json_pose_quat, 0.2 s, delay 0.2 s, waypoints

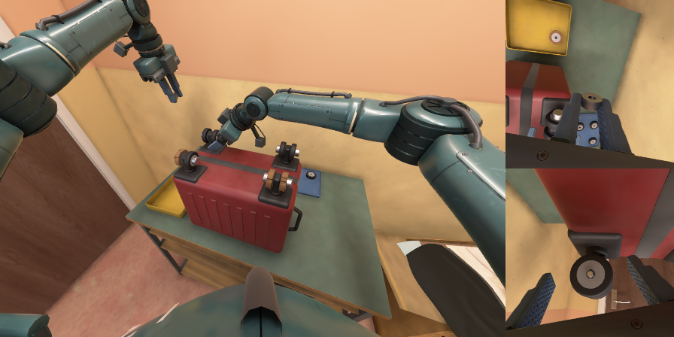R 598 130 309, 40 63 -66, -91 29 -28, 88. L 657 265 419, 27 -8 -96, 91 -30 28, 21. Base. Head 2 41. Camera 114 3 590, 76 3 -65, 3 -100 0
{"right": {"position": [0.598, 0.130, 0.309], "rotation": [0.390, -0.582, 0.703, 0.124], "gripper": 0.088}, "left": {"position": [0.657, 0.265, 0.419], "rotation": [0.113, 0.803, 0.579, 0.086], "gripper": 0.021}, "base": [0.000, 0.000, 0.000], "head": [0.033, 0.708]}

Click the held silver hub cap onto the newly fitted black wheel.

{"right": {"position": [0.590, 0.126, 0.332], "rotation": [0.389, -0.582, 0.704, 0.118]}, "left": {"position": [0.647, 0.245, 0.415], "rotation": [0.115, 0.803, 0.578, 0.089], "gripper": 0.000}, "head": [0.034, 0.704]}
